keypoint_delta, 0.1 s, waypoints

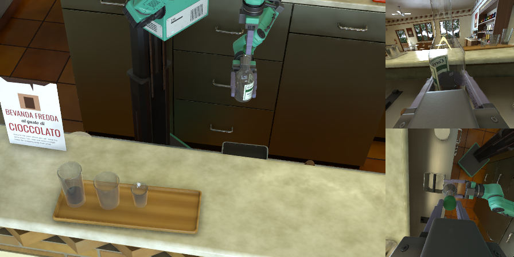R 201 1091 1428, 0 100 0, 9 0 100, 31. L 199 1278 1411, -6 14 -99, -100 0 6, 61. Camera 1328, 1 72 70, 100 -2 0

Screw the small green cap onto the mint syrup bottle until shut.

R499499500498500466504500536 L498497501514503497496502501
